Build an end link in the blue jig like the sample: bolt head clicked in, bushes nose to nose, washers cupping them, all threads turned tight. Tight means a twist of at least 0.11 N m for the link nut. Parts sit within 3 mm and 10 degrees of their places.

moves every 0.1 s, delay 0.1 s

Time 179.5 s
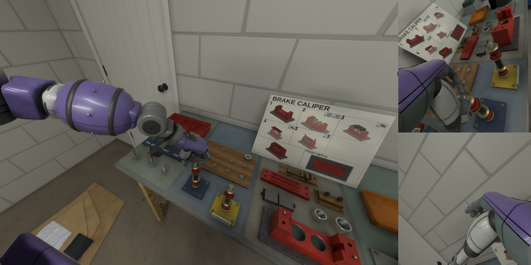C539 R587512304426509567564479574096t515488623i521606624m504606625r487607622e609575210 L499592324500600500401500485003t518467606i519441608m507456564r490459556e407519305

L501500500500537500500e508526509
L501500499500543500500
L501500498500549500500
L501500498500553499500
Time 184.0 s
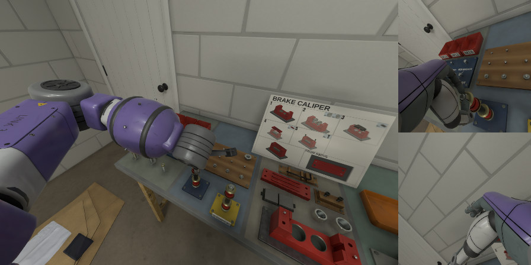C539 R587511304426509567564478574096t515488623i521606624m504606625r487607622e609574210 L498592324500600500518500402006t518468607i518438608m507456574r490460566e431532318

Lt500497498i501506497
Lt501485493i502513492m500500497r500500497
Lt503476487i504519486
Lt503476485i505520485m500500497r500500497
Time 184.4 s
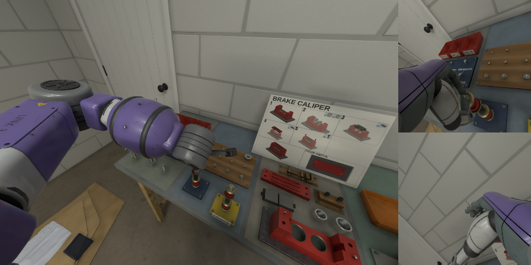C539 R587511304426509567564479574096t515488623i521606624m504606625r487607622e609574210 L498592324500600500518500402004t517468606i518442608m507456572r490460564e431532318

Lt504474484i505523484m500500497r500500497
Lm500500497
Lm500500497r500500497
Lt504475483i505523483m500500497r500499497
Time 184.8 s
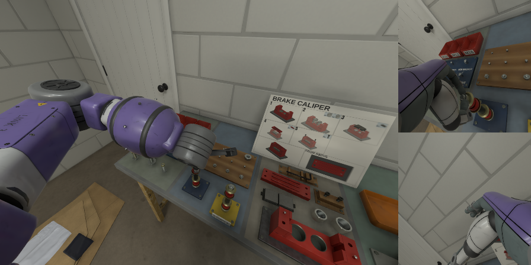C539 R587511304426509567564478574096t515488623i521606624m504606625r487607622e609574210 L498592324500600500518500402003t517467607i519442608m507456569r490460561e431532318

L500501500500503500500e498496499
L500501501500510500500m500500497r500499498
L499501501500516500500
L499501500500519500500i505523482m500499498r500499498
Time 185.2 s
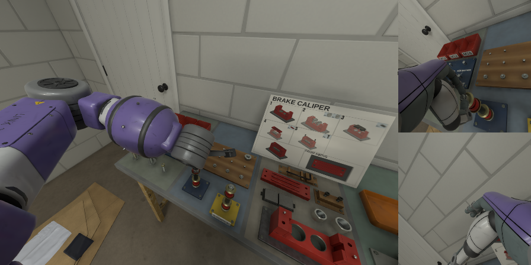C539 R587512304426509567564478574096t515488623i521606624m504606625r487607622e609575210 L498592324500600500509500400003t516467607i518441608m507456565r490458557e427531317

L500501500500520500500
L500501501500520500500
L500501501500518500500
L500501500500511500500
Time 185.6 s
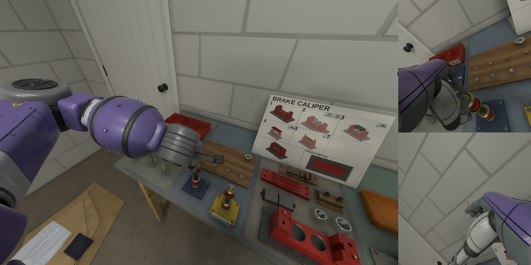C539 R587512304426509567564479574096t515488623i521606624m504606625r487607622e609575210 L498592324499600500484500401004t517467607i519441608m507455564r490458556e421530315

hold
hold
L500501500500508500500e492496496
L500501500500515499500
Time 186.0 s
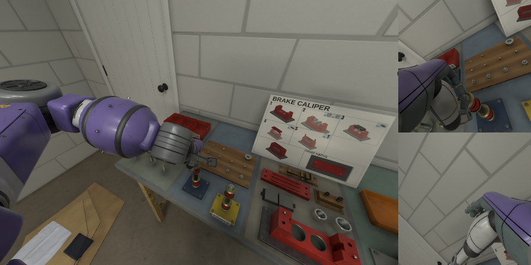C539 R587512304426509567564479574096t515488623i521606624m504606625r487607622e609575210 L498592324499600500475500403004t517467607i518441608m507455564r490458556e418530313

L500501501500518499500
L500501501500518500500
L500501501500511500500
hold
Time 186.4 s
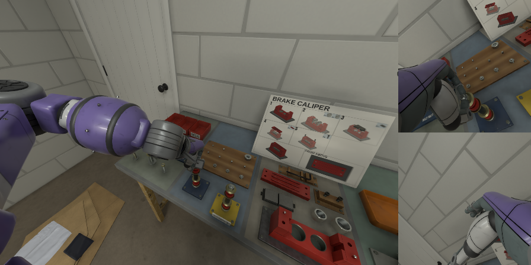C539 R587512304426509567564478574096t515488623i521606624m504606625r487607622e609575210 L498592324500600501451500413004t517467607i518441609m507455564r490458556e411529309

hold
L501501500500508500500
L501501500500514500500
L500501500500511500500
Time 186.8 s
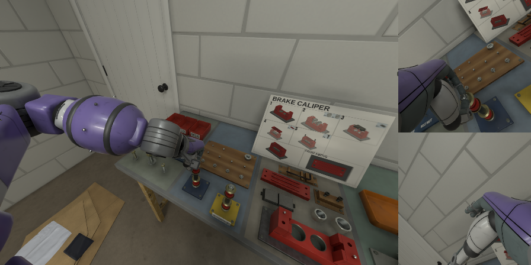C539 R587512304426509567564479574096t515488623i521606624m504606625r487607622e609575210 L498592324500600501446500416004t518467607i518441609m507455564r490458556e410529309

hold
hold
L500501500499505500500
L500501500499509500500
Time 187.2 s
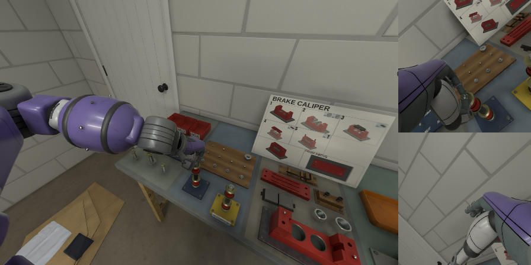C539 R587512304426509567564478574096t515488623i521606624m504606625r487607622e609575210 L498592324500600501439500421004t519467607i518441609m507455564r490458556e409529307

L500501500500507500500
hold
hold
Lt501480488i504519487m500500499r500499500
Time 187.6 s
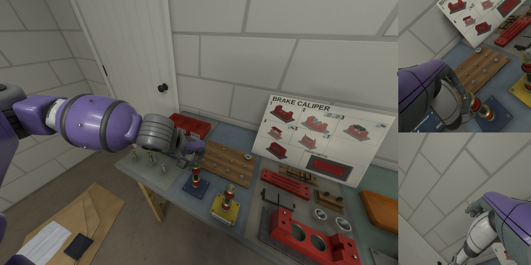C539 R587512304426509567564478574096t515488623i521606624m504606625r487607622e609575210 L498592324500600500432500427004t520467607i518441609m507455564r490458556e407529306

Lt500493496i501507496m500500499r500499500
Lt500501500i500499500m500500501r500501500
Lt500502500m500500501r500501500
Lt500502500i500498500
Lt500503500i500498500
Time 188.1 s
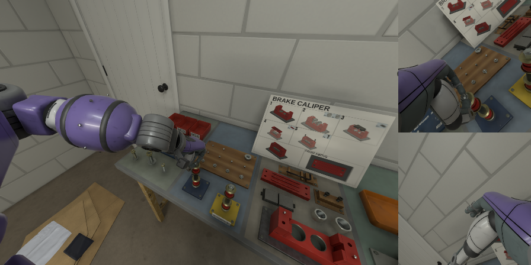C539 R587512304426509567564479574096t515488623i521606624m504606625r487607622e609575210 L498592324500600500432500427006t520468607i518440609m507455564r490458556e407529306

Lt499506500i499493500m500500501r500500502
Lt498504500i499495499m500501505r500501505
Lt498501500m500500506r500501505
Li500500499m500500506r500501506
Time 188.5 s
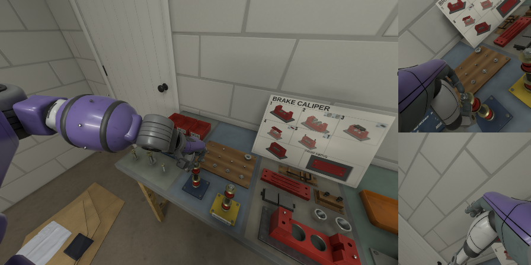C539 R587512304426509567564478574096t515488623i521606624m504606625r487607622e609575210 L498593324500600500432500427014t519474607i517434609m507456565r490458558e407529306

Lm500500505r500501505
Lm500501504r500501504
Lt500499499
hold
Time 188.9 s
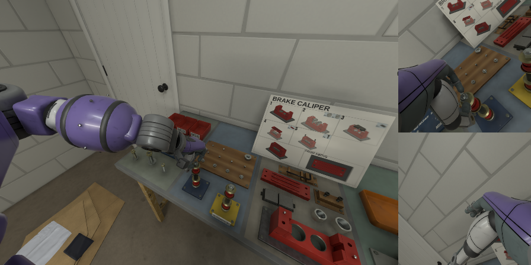C539 R587512304426509567564478574096t515488623i521606624m504606625r487607622e609575210 L499593324500600500432500427013t518473607i517434608m507456573r490460565e407529306

hold
L500492501
L498483502t499503500i500497500
L494476505t499509502i499492500e491487493
L490473509e488486490
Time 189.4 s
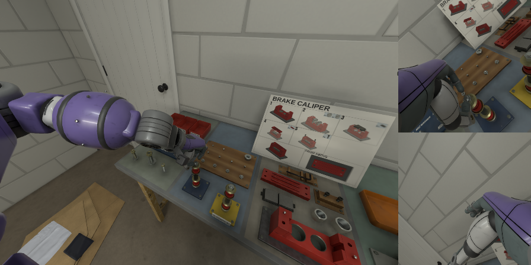C539 R587512304426509567564478574096t515488623i521606624m504606625r487607622e609575210 L498589325500600500432500427012t518472606i517433608m507457574r490460566e406528306

L488474511t499505500
L489480510
L494487507
L498496502
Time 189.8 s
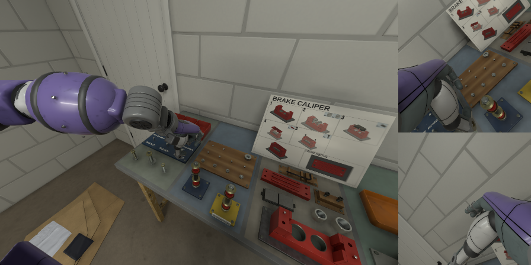C539 R587511304426509567564479574096t515488623i521606624m504606625r487607622e609575210 L494578329500600500432500427024t516480607i516426608m507457574r490460566e402523301

hold
hold
hold
hold
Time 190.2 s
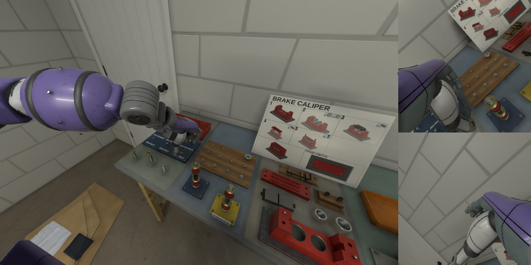C539 R587512304426509567564479574096t515488623i521606624m504606625r487607622e609575210 L493577329500600500432500427024t516480607i516426608m507457574r490460566e401523301

hold
hold
hold
hold
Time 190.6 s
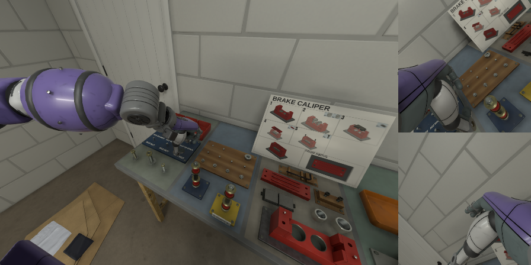C539 R587512304426509567564478574096t515488623i521606624m504606625r487607622e609575210 L493577329500600500432500427024t516480607i516426608m507457574r490460566e401523301

done
